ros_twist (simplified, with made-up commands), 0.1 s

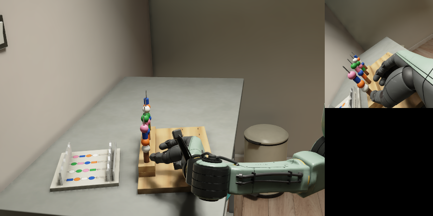R 498 -135 87, 67 -67 -33, -71 -71 0, 23, tips 19 35 149, 31 77 150, 8 77 150, -14 48 80. Camera 587 813 567, -10 -93 -35, -99 12 -5

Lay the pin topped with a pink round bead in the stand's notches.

twist: {linear: {x: 0.033, y: -0.032, z: -0.036}, angular: {x: -0.04, y: -0.01, z: -0.01}}
gripper: {position: 0.023}
thumb: {thumb_x: 0.000, thumb_y: 0.000, thumb_z: 0.000}
index: {index_x: 0.000, index_y: 0.000, index_z: 0.000}
middle: {middle_x: 0.000, middle_y: 0.000, middle_z: 0.000}
ring: {ring_x: 0.000, ring_y: 0.000, ring_z: 0.000}
